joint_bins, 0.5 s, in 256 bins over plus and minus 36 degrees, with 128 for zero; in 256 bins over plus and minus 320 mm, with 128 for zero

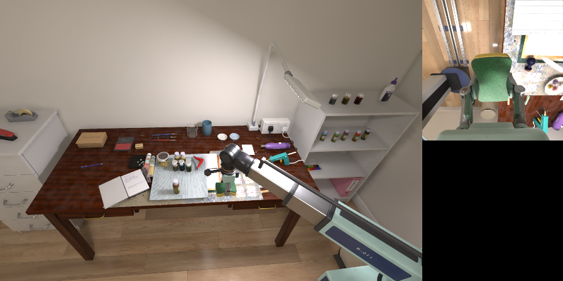R joints -45 96 107 140 0 -96 -45, 543 500 180, 0 0 -100, 100 0 0, 50. Torso joints 589. Base. Camera -56 673 1004, 75 -11 -65, -12 -99 3

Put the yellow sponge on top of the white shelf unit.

128 128 128 128 128 128 128 130 128 126 86 128
